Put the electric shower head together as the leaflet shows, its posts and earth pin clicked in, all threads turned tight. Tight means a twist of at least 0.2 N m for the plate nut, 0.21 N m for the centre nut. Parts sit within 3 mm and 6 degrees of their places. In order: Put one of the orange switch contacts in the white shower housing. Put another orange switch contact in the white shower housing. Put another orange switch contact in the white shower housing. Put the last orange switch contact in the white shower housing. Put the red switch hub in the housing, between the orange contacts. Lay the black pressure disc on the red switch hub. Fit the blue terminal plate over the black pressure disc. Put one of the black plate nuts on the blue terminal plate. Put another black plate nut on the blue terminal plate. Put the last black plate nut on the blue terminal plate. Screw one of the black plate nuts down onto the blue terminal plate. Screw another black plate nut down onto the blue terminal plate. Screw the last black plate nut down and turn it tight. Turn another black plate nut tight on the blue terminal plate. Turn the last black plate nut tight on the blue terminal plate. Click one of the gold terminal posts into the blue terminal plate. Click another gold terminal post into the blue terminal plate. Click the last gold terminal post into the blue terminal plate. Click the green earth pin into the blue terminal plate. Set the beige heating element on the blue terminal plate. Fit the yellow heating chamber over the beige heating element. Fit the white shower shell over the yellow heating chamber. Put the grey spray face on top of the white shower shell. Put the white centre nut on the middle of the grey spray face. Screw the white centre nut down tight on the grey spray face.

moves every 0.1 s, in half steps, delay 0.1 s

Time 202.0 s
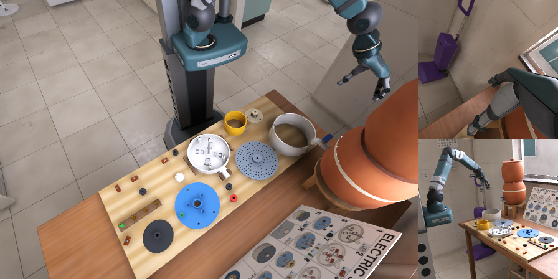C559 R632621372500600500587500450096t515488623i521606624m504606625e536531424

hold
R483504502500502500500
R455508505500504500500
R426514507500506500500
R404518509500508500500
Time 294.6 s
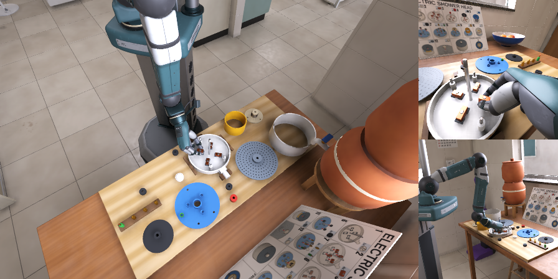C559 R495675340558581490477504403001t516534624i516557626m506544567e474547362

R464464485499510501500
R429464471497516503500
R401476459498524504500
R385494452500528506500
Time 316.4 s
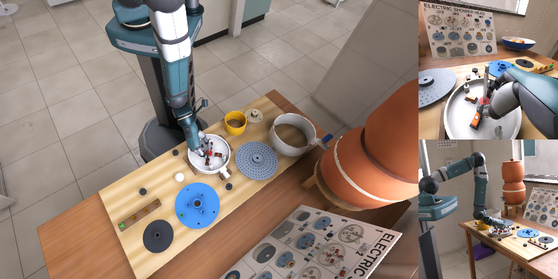C559 R503672339558581491485500401021t514521625i515570625m506544567e478544365

R441468441500516506500t501501500m500500502
R430482406503518509500t501503499m500500502
R428492389501518510500m500500502
R428496384501518510500t500502500
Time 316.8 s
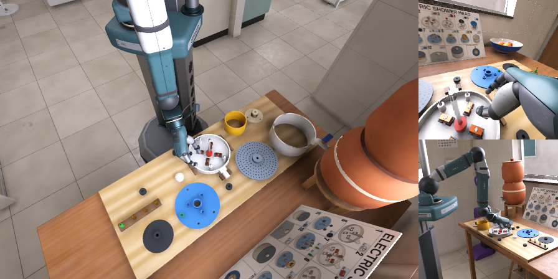C559 R490668323553584485473500404020t515522624i515571625m506544571e465537363

R426498382503516509500m500500502
R424498382503514509500m500500502
R424498382503512509500m500500502
R424498382503512509500m500500502
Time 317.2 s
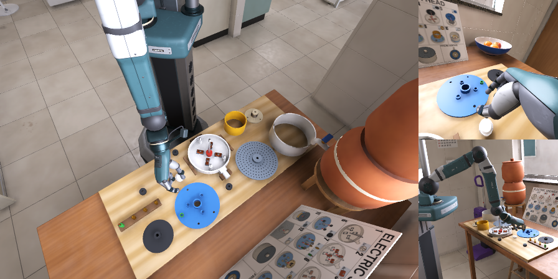C559 R475667298546587482463500407019t515523625i515571625m506543573e454539359

R424498382503510509500
R428498389503508509500
R434500402504506507500
R445500422503504506500
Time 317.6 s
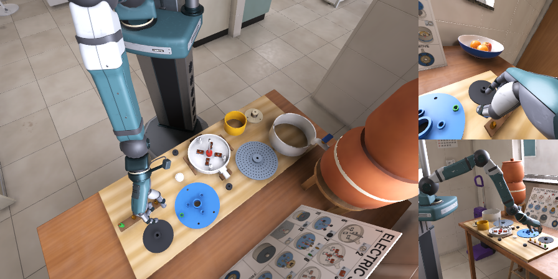C559 R461667275540590482458501409019t515523625i515571625m506543574e446545355

R462498445500504503500
R477498470
R488500487499500501500
hold
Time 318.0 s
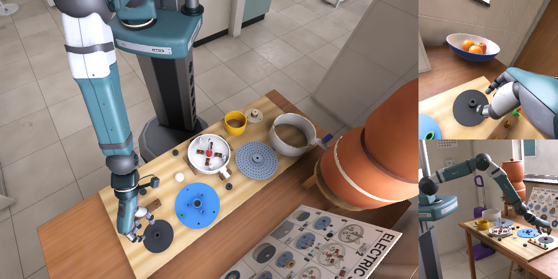C559 R456667267538591482456500410019t515523625i515571625m506543574e443548354

R497500500500500500500
hold
hold
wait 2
R514514495500498500500
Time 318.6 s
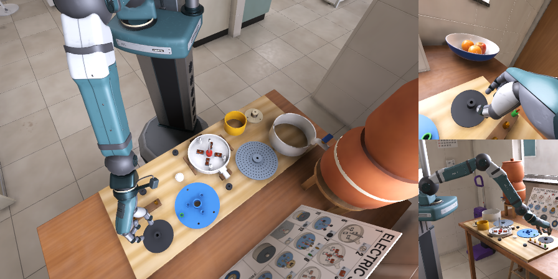C559 R456667267537591482456500410019t515523625i515571625m506543574e443548354

R526528489500496500500
R531538487500496500500
R527538488500496500500
R517534492
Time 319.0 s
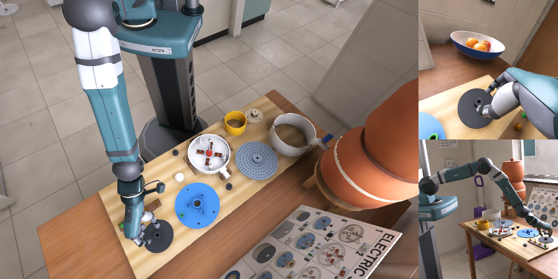C559 R461674264538591483459500409019t515523625i515571625m506543574e446556352

R507526496
R503514497
hold
hold
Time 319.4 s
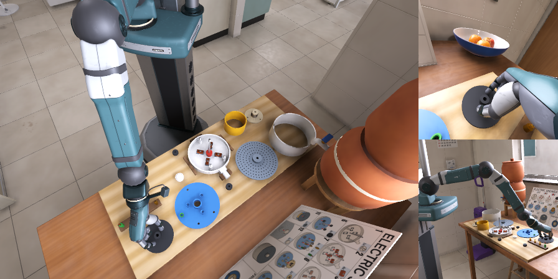C559 R463678264538591483459500409019t515523624i515571625m506543574e446560351

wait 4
Rt500505500i500496500
hold
Rt500505500i500496500
Rt500505500i500496500
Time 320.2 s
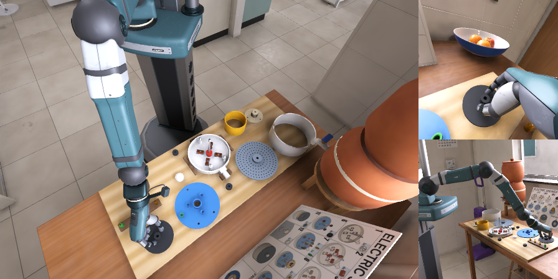C559 R463678264538591483459500409013t516527625i515568625m506543574e446559351

Rt500505500i500496500
Rt499505500i500496500
Rt499505500i500501500
R499502501t499506500
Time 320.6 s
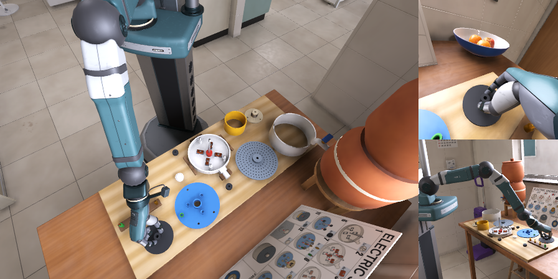C559 R463677264538591483459500409008t516531625i515566626m506543574e446559351

Rt499506500
Rt499504498i500495499
Rt499508497i501487497m500500498
Rt500513495i502482495m500500497
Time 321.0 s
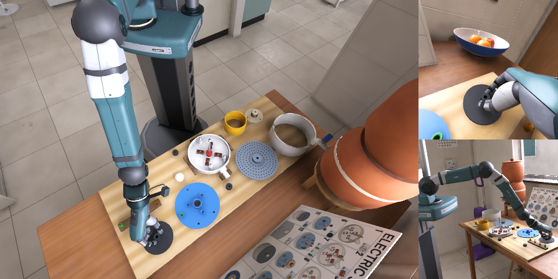C559 R463678264538591483459500409006t516534625i515566625m506543574e446559351

R501488504500498500500t501515495i503483495m500500497
R507464513m500500497
R516434529500496500500t501510497i502489497m500500497
R529410550500494500500t500506498i500493498m500500497
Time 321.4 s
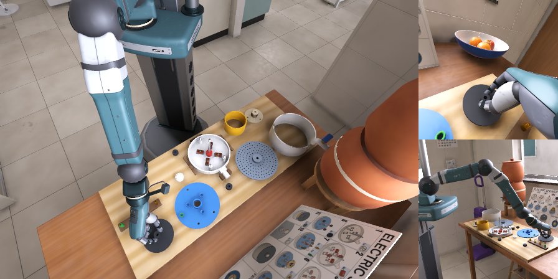C559 R464671267538591484461500408005t516534624i516565625m506544570e447552353

R538400566500492500500t500507498i500492498m500500497
R545400573500490500500t501509497i501491497m500500497
R550410582501488501500t502512496i502489497m500500497
R556424590503488500500t502513496i502488497m500500497
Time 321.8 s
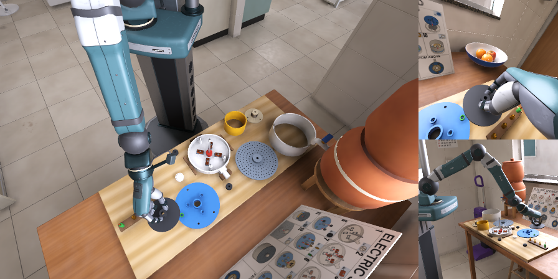C559 R472651282539591485467499406005t515534624i515564625m506544566e450530363

R560442600501486499500t502514495i502486496
R565460606501484499500t502515495i502484495m500501498
R571478612503480500500
R572492613503480500500m500501499
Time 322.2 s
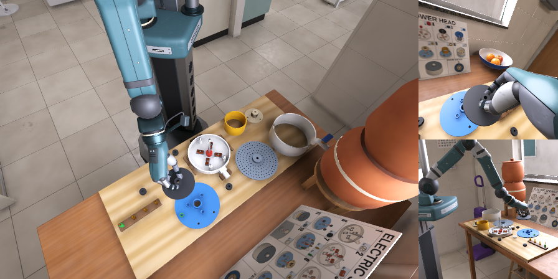C559 R484641303540591490477500403005t515534624i515564625m507544563e456516375

R571500615500478500500
R571504615500476500500
R567508608501478499500
R561512593501480499500
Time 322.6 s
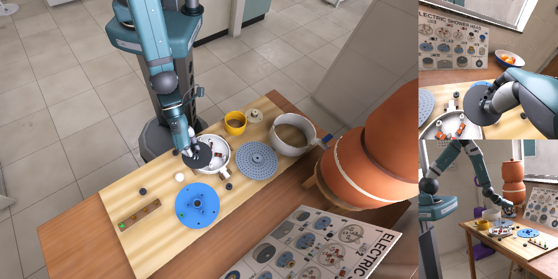C559 R497642326541591496493499400005t515534624i515564625m507545563e463512382

R549514575501482499500
R534514553501488499500
R522512532501492499500t502512496i502487496
Rt502508498i501492498
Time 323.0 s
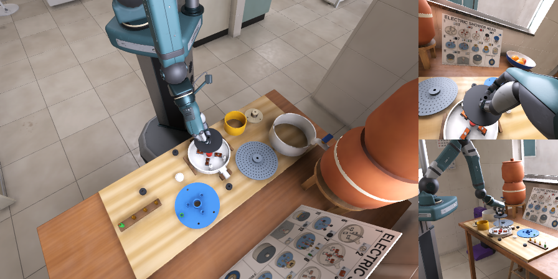C559 R504645338542591500502500400005t515534624i515564625m507545563e468513384

Rt502506498i501493498
hold
hold
Rm500500501
hold
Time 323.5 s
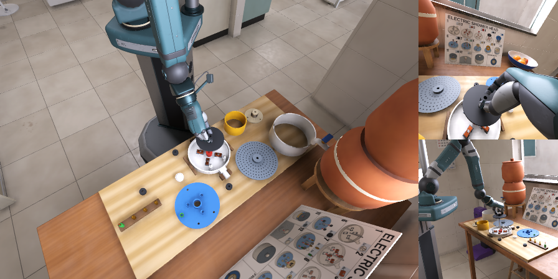C559 R505645338542591501502500400006t516533624i515564625m507545563e469513384

hold
R498508504
R498516507
R500518506
R500514503
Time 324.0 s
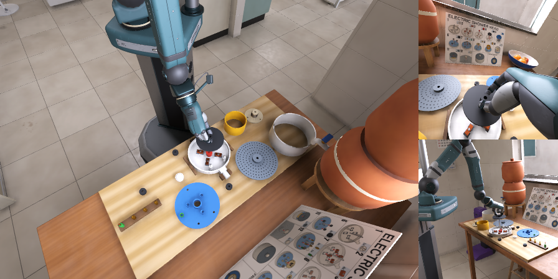C559 R505648339542591501503500400006t516533624i515564625m507545564e470515382

R500506500
hold
hold
R500526500
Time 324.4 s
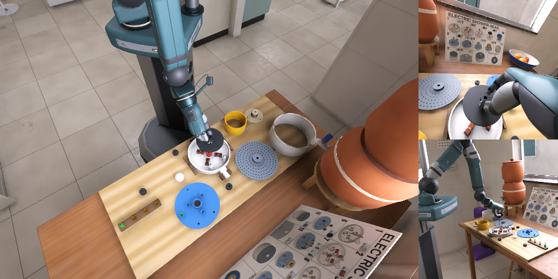C559 R505648339542591501503500400006t516533624i515564625m507545564e470516382

R500552500
R500570500
R500572500
R500570500
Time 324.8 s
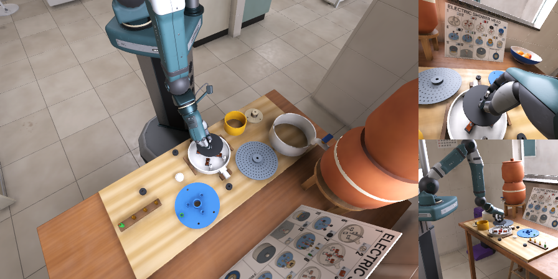C559 R505661339542591501503500400006t516533624i515565625m507545564e475527374

R500562500t501508498i501491498
R499546499t501510498i501489498m500500499
R497530500t502511497i502488497
R499514501t502510497i502490497
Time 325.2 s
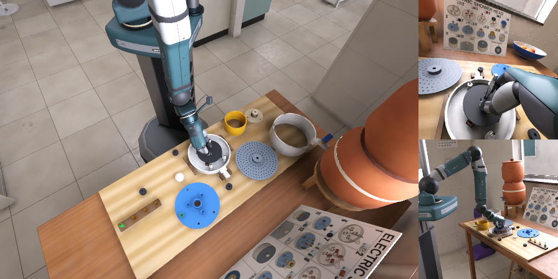C559 R505672339542591501503500400006t516533624i515564626m507545563e478537369

Rt501507498i501493498
hold
Rm500500501
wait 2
Rt501503499i501496499
Rt499500500i500499500m500500499
Rt500498500i500502500
Rt500496500i500504500
Rt500492500i500506500m500500502
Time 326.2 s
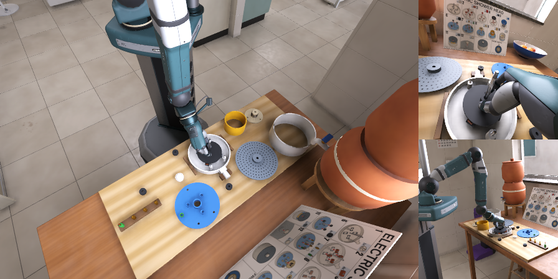C559 R505672339542591501503500400009t515531624i515567625m507545563e478538368

Rt500491500m500499507
Rt500492500m500498508
Rt500495500m500499507
Rt500499500m500500505
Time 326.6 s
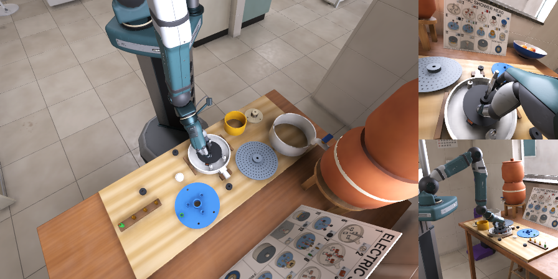C559 R505672339542591501503500400020t515522624i515571626m507543571e478538368

Ri500499500
Rt500507499i501494499
Rt500509499i501492499m500500497
hold
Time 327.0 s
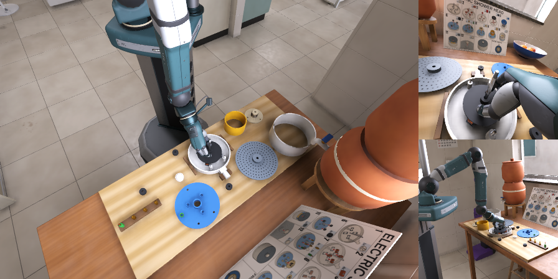C559 R505672339542591501503500400012t516527624i516567625m507543573e478538368

R490492496500500503500t500503499i500498499
R475478488500504503500t500496500i500503500m500500501
R458472465500508506500t499491501i499507501m500500502
R445478434498508510500t500490501i499508501
